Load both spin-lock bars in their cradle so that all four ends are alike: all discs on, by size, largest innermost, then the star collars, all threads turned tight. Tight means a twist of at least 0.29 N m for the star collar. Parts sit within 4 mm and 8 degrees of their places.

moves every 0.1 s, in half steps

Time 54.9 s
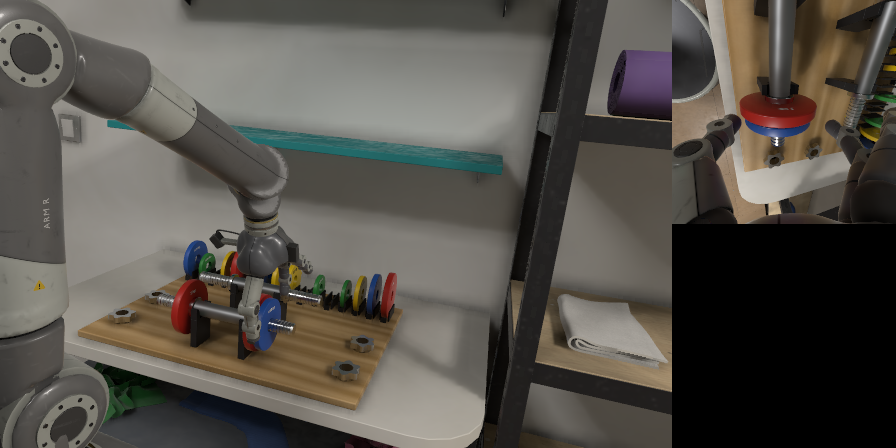C514 R478598473510595528530470591117t500429676i530625657m500569678r470625657e421498377

R483414529509500499500
R482422551511500498500
R486438571509500496500
R489458586508500497500
R495478595509500499500
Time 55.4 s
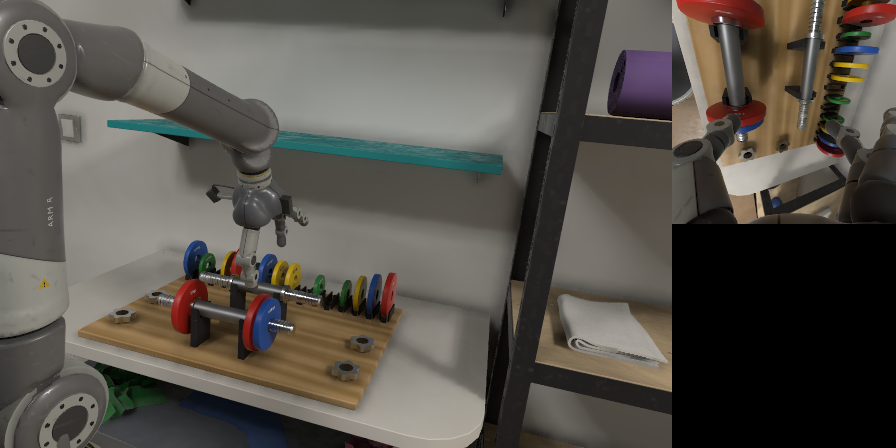C514 R474581491512592536529462588117t500429676i530625657m500569678r470625657e421498378

R500492599511500498500
R502500598509500496500
R502508598509500496500
R502516598511500498500
R503524595511500498500
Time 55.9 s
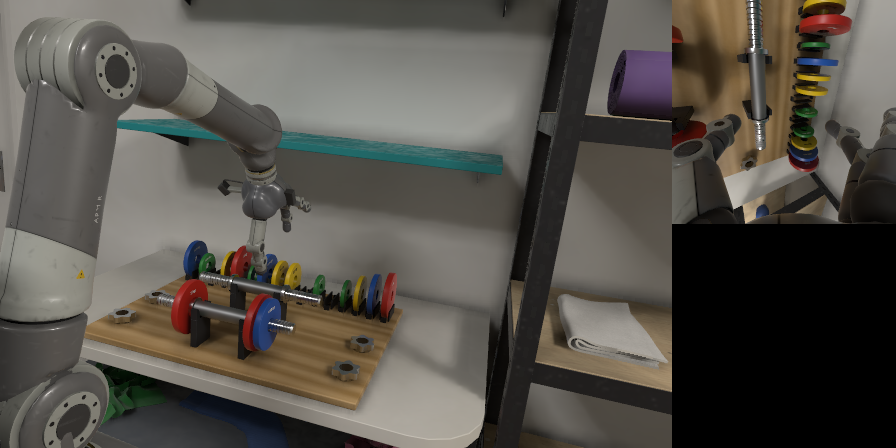C514 R475582518514589543528455585117t500429676i530625657m500569678r470625657e430499396

R499532593509498496500
R491542589509498496500
R485552583511500498500
R478558578511500498500
R475560573509500496500
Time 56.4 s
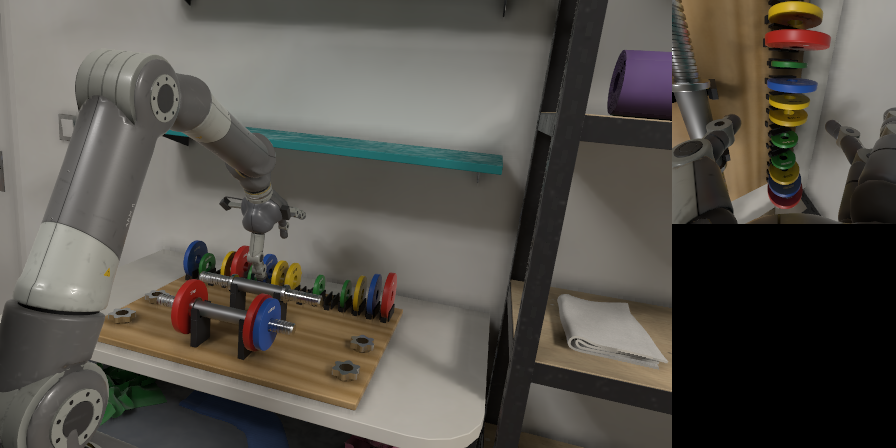C514 R472594540515586548527449582117t500429676i530625657m500569678r470625657e436506416

R473560567508500497500
R475554556506500498500
R482542541
R488524525
hold
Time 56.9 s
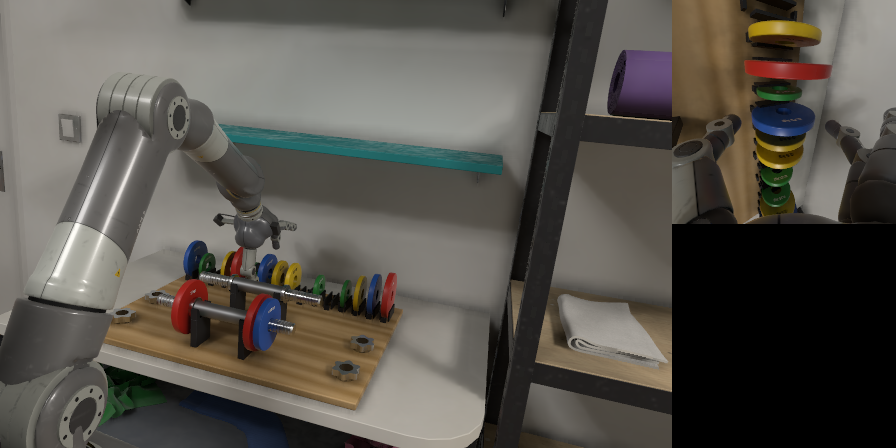C514 R466607555517584551527446580117t500429676i530625657m500569678r470625657e436512429

hold
R502500499
hold
hold
R504514509494500502500
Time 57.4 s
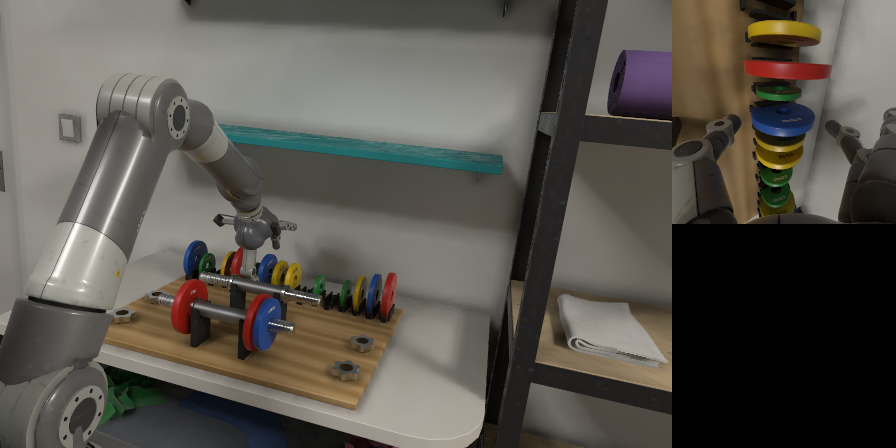C514 R466607555517584551526446580117t500429676i530625657m500569678r470625657e436512429

R506530520488500504500
R509534523486500505500
R507526517486500505500t500505500m500496500
R504514509t500512500m500489500
R502508506m500488500
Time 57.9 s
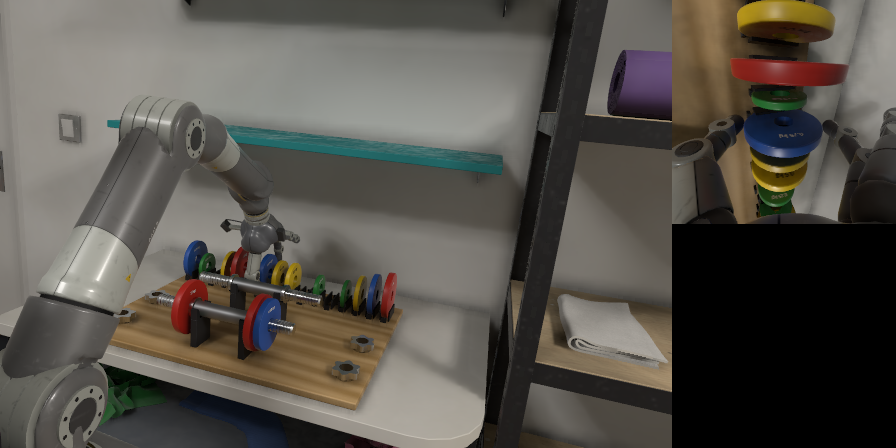C514 R468614559514590542528456585109t500433676i530625657m500565678r470625657e440519438

R499502503t500508500m500488500
Rt500493500m500488500
Rt500495500m500499500
Rt500509501i500496503m500483499r500496503
Rt500525499i500493506m500463493r500493506
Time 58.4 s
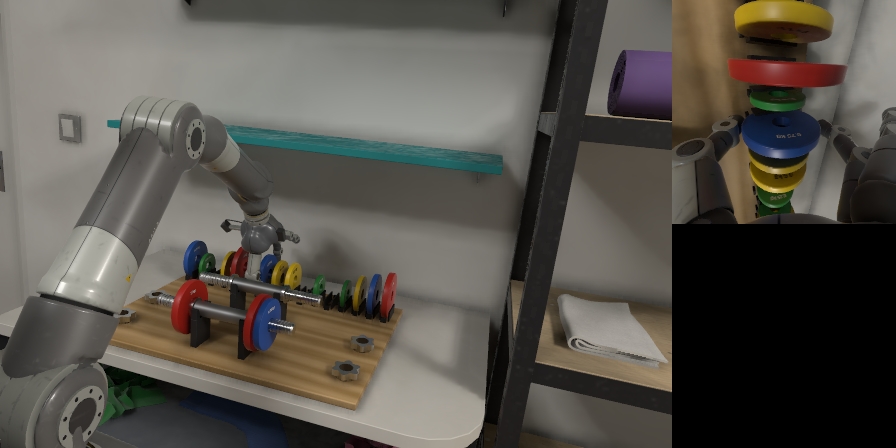C514 R468614559514590542528455585094t500436677i530622659m500554678r470622658e440520439

Rt500534497i500493506m500450487r500492506
Ri500492506r500492506
Rt500536495i500492506m500447485r500492506
R499498498i500492506r500492505
R502478499509500496500i500492505r500492505
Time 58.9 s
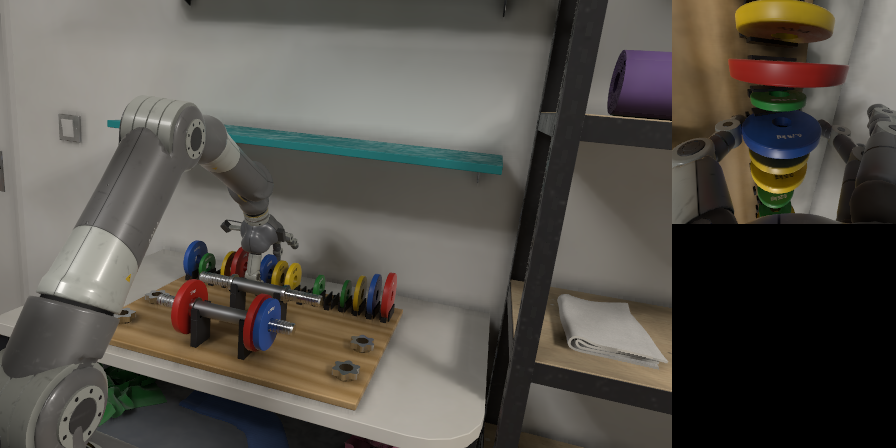C514 R468614559514589543528455585092t500438676i530611668m500553678r470610668e440520439

R501456497522500492500i500492505r500492505
R490432485518500495500i500492505r500492504
R473422468504500499500i500492505r500492504
R458428453494500502500i500493504r500493504
R446440440491500501500
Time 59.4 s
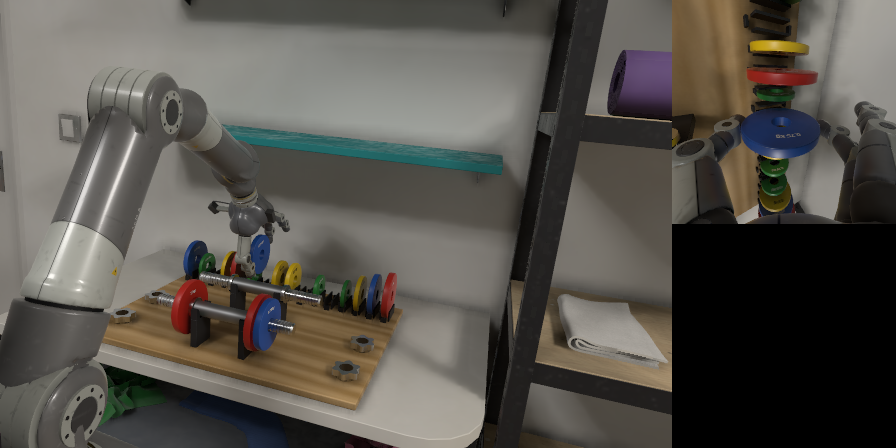C514 R461598552516586549527449581092t500437676i530599675m500552678r470599674e434510426

R439450435489500502500r500495503
R437454434491500504500
R435462433491500504500
R434468432489500502500
R431478431489500502500
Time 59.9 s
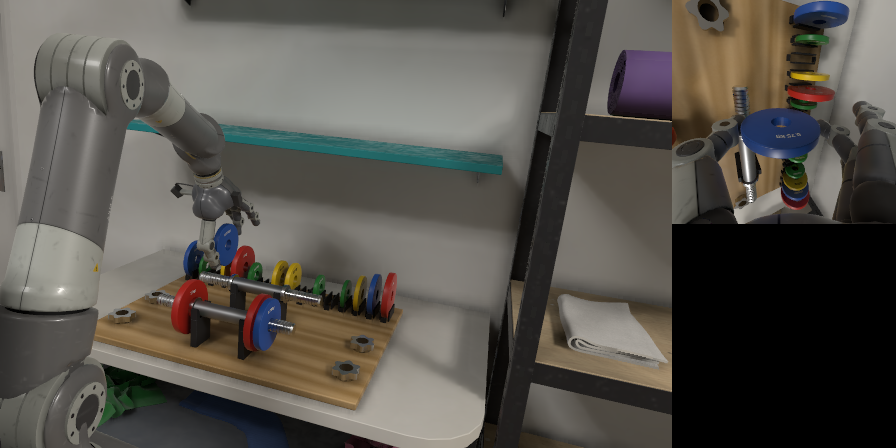C514 R443588533514590542528455585092t500437676i530598675m500552678r470595676e427503410

R431488431491500504500
R431502428491500504500
R434514429489500502500
R437526429489500502500
R442534430491500504500
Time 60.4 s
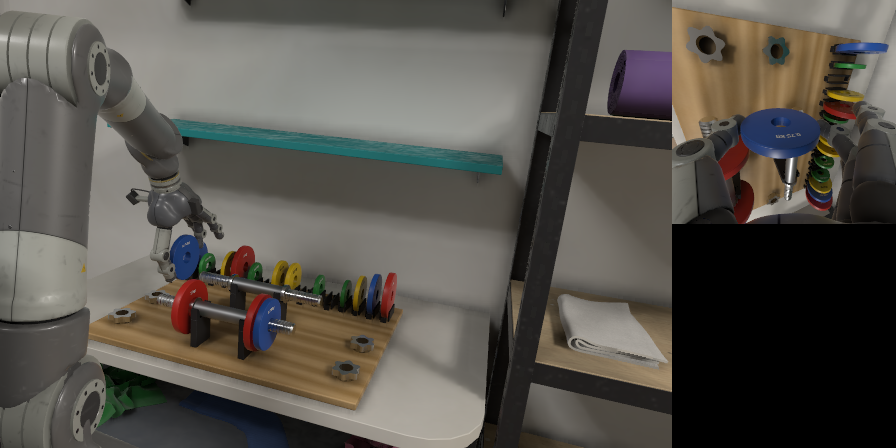C514 R425593513512593535529463588092t500437676i530598675m500552678r470595676e423499396

R450542430491500504500
R454548432488500504500
R464548437488500504500
R471544444491500504500
R493528458
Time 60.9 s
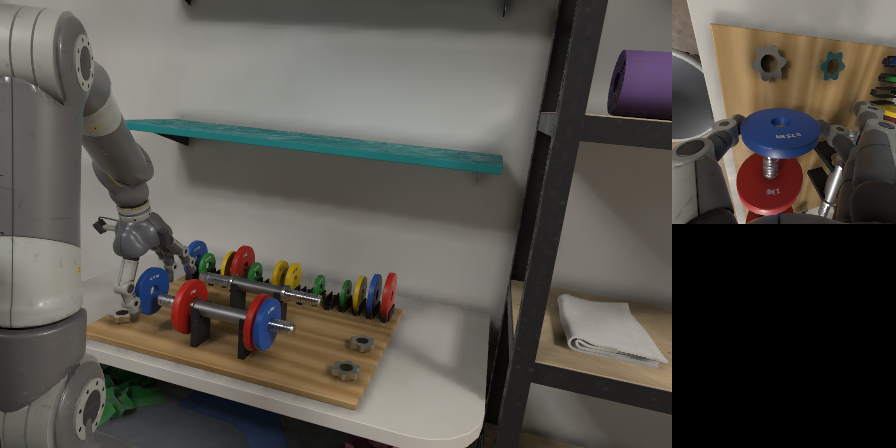C514 R415606498509596528530471591092t500437676i530598675m500552678r470595676e421498389

R513512474
R515500487498500501500
hold
hold
hold
hold
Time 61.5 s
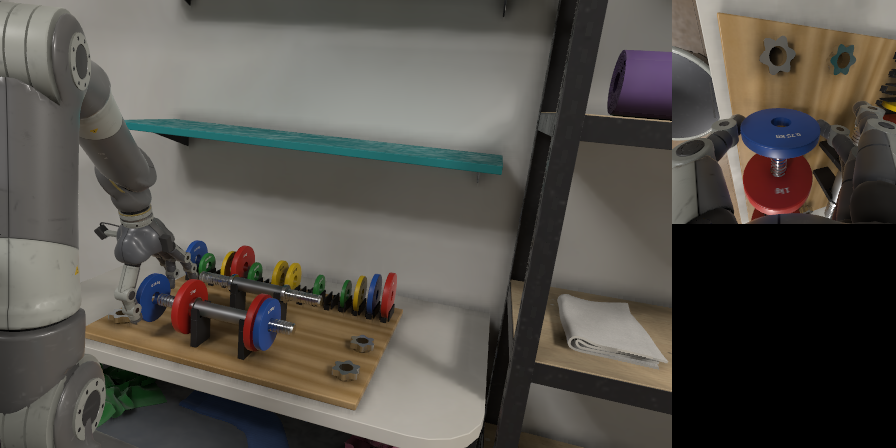C514 R417608494509596527530472591092t500437676i530598675m500552678r470595676e421498387

R511496495
R523496491
R531496488
R535494488
R545496484
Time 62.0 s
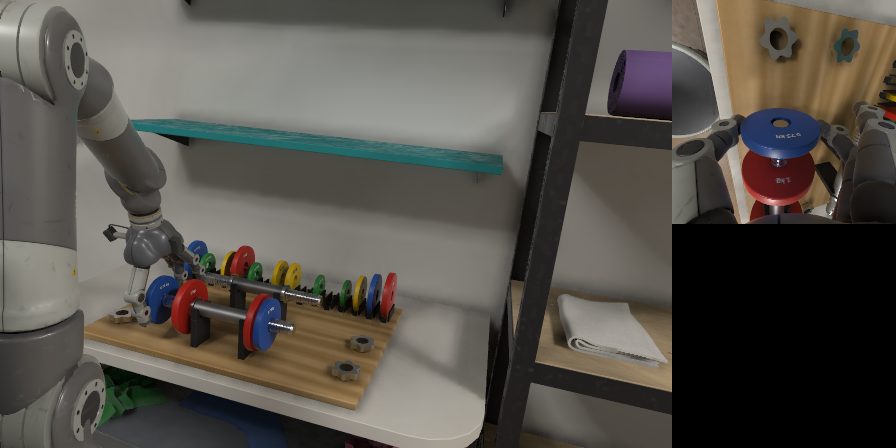C514 R422608492509596527530472591092t500437676i530598675m500552678r470595676e422498385

R551496482
R547496484
R535500488t500528498i500499500m500460491
R522500492t500510500m500486499
R512500496t500499500i500501500m500501500
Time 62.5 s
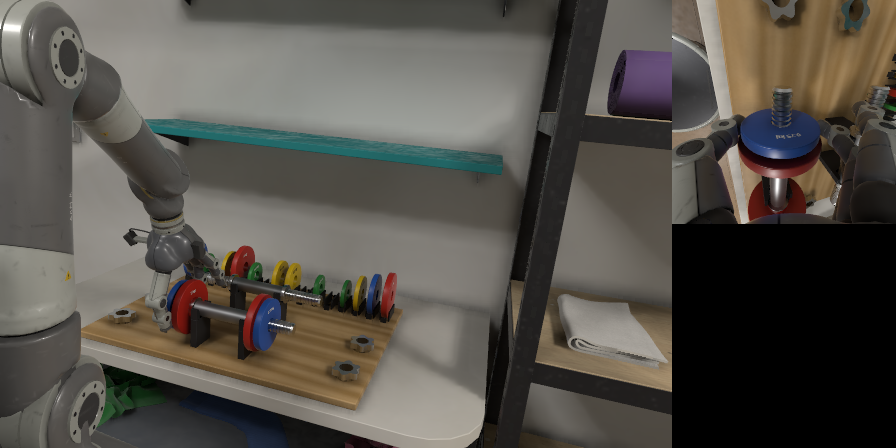C514 R433608488508596527530472591093t500436676i530597676m500552678r470595676e422498381

Rt500498500i500501500m500502500
Rt500498500m500503500
Rt500497500m500504500
R502500499t500491500i500513492m500515500r500515492
Rt500488500i500519488m500517500r500517491
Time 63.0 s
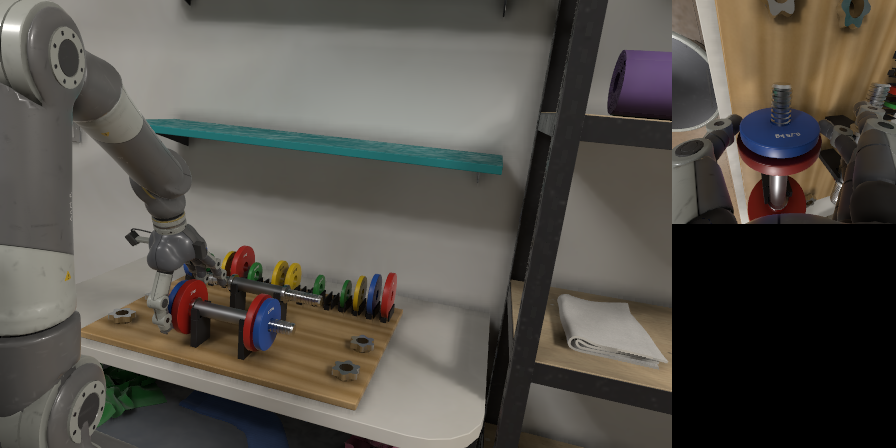C514 R434608488509596527530472591102t500432676i530599675m500557678r470595676e422498381

Rt500491500i500520487m500510500r500519488
Rt500498500i500513490m500501500r500516489
Rt500504500i500508493r500513490
R499496498t500506500
R491478497t500506500
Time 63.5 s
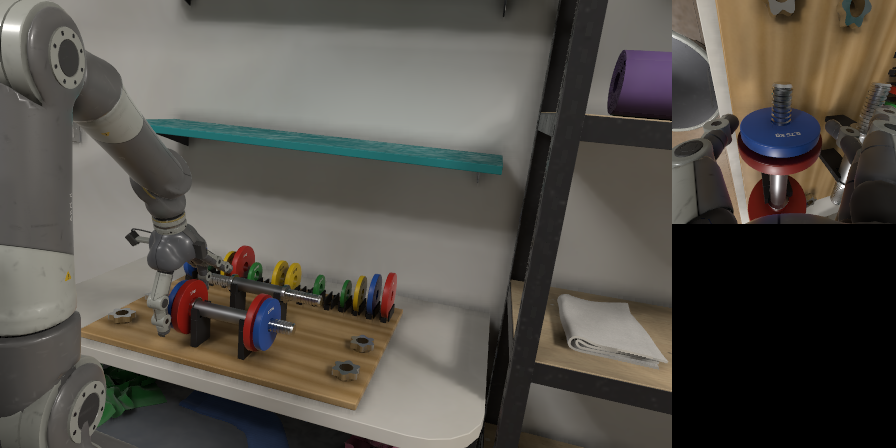C514 R434608488509596527530472591119t500426676i530619662m500569678r470622659e422498381

R481456496502500499500r500503497
R464446518506500498500i500505496
R448448548509500496500i500505495m500497500r500503497
R454460578511500495500t500503500m500496500
R469470592514500495500t500504500m500496500
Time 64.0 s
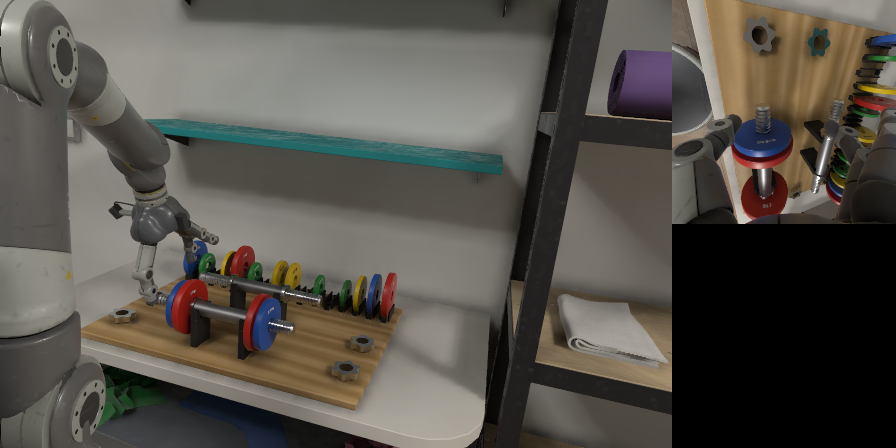C514 R424595498511594533529465589113t500430676i530623658m500566678r470621660e421498382

R486484600514498495500
R498496603512498496500t500503500
R507506605513500498500t500504500i500499502m500491500r500502498
R513514603513500498500t500500499i500501500m500499500r500504497
R522520599512500496500t500504500i500499501m500492500r500503497
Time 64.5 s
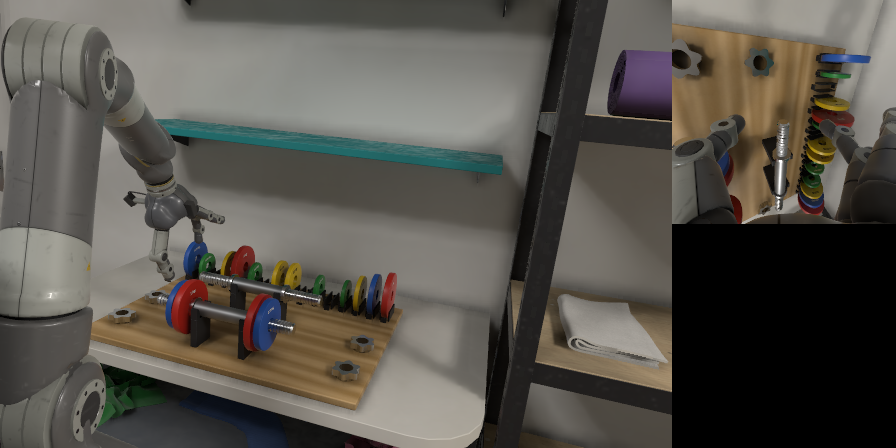C514 R424594526514589543528455585102t500434676i530625657m500560678r470621660e423501404

R530528596512500496500t500500499i500500499m500504500r500504497
R537534593511498498500
R544536589511498498500t500499500i500503497
R549536585511500498500i500503497
R549536578i500503497
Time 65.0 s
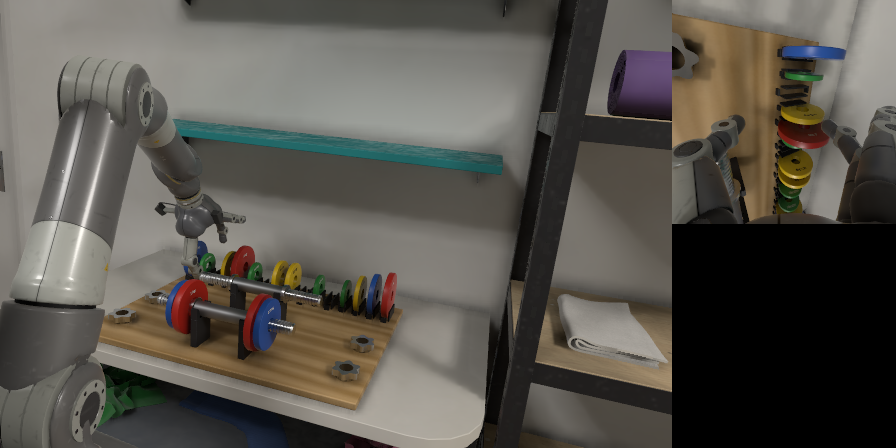C514 R434603552516585549526448581106t500434676i530620661m500563678r470624658e426509425

R541530564506500498500
R531522544i500503497
R516510523i500503497
R507504507i500503497
Ri500503497
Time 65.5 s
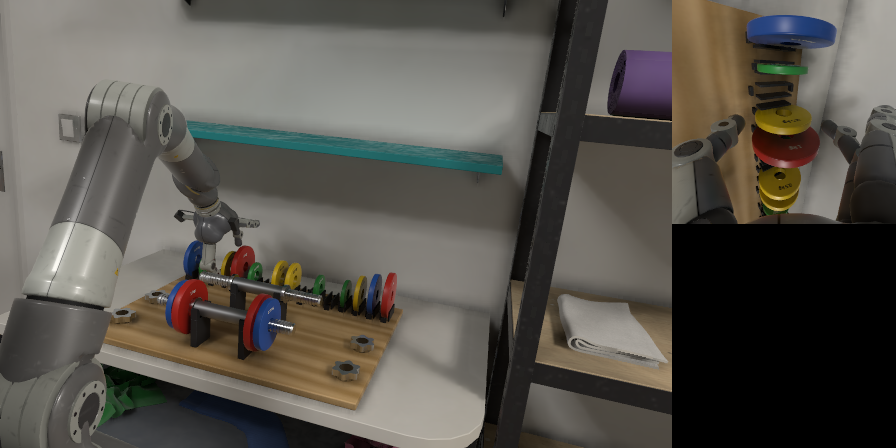C514 R440608563517584551526446580106t500434676i530617664m500563678r470624658e429515435

Ri500504496
R503502501
R504514509492500503500i500506495
R508526519482500505500
R508532522478500508500
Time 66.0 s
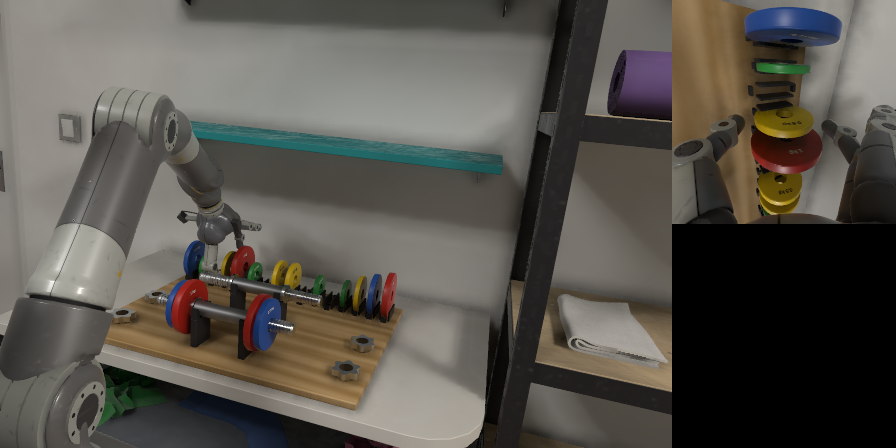C514 R441611565515588546527452583106t500434676i530617663m500563678r470624658e431519440

R505526518480500506500t500503500i500507493m500497500
R504516512488500504500t500512500m500489500
R503510508m500489500
R501502502t500509500m500489500
Rt500505500m500488500
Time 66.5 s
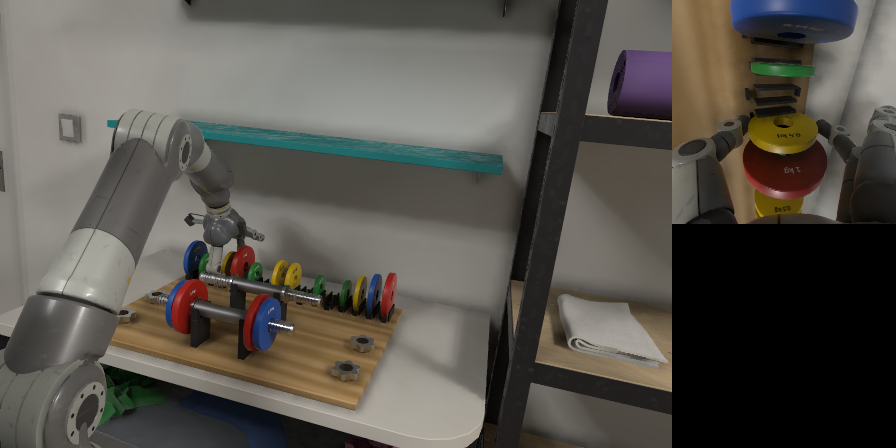C514 R442616568512592537529461588088t500443676i530619662m500554678r470624658e433525447

Rt500494500m500499500
Rt500505500i500504497m500484498r500499501
Rt500520499i500501499m500466493r500496504
Rt500531496i500496503m500451486r500492507
Ri500492506r500491507
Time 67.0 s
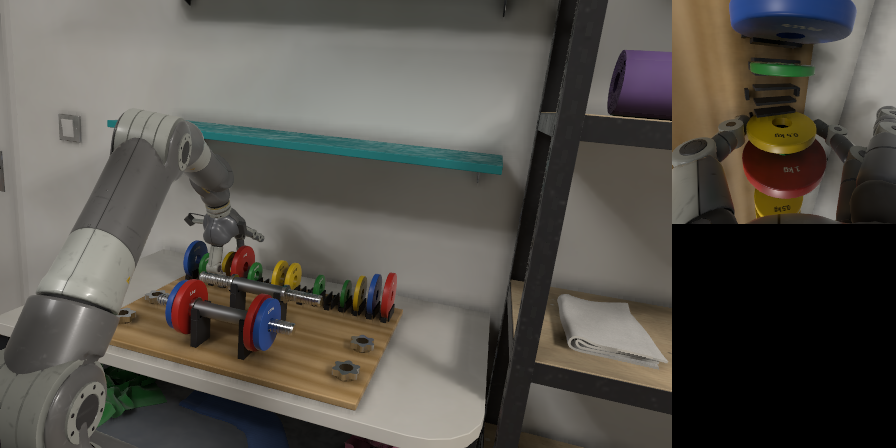C514 R442615568512592537529461587082t500443676i530620661m500549678r470621660e433525447

Rt500535494i500492506m500449484r500492506
R500498500502500499500i500492506r500492506
R500486500512500496500i500492505r500492505
R501468497524500493500i500492505e494462456
R496452491524500493500e490458451
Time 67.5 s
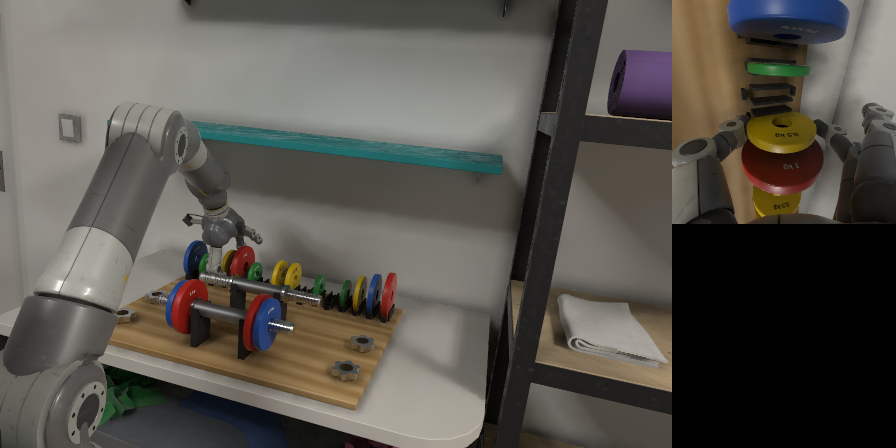C514 R442614568514589543528455585081t500444676i530607670m500548678r470608670e432521442

R491446480514500495500i500494503r500495503
R478460457502500499500r500493504
R465476432492500503500i500496502r500494503
R458488415489500502500i500496502
R458496410489500502500i500496502r500497501
